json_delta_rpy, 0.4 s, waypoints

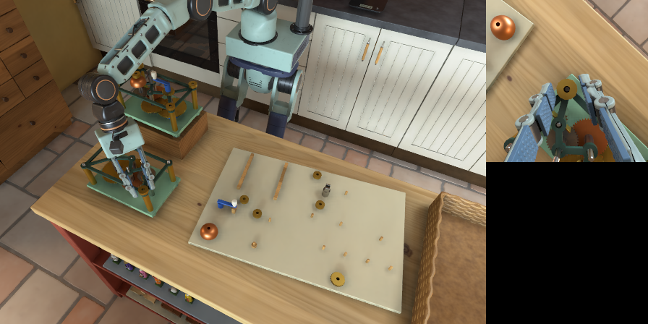R 763 -20 961, 18 29 -94, 85 -53 0, 36. Base. Camera 1120 446 1703, -58 -26 -77, -43 90 1

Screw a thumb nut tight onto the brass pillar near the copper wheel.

{"arm": {"position": {"x": -1.4, "y": 2.9, "z": -0.2}, "rotation": {"roll": 0.1, "pitch": 0.0, "yaw": -33.8}, "grip": 0.11}, "base": {"forward": 0.0, "left": -0.1, "turn_left": 0.0}}
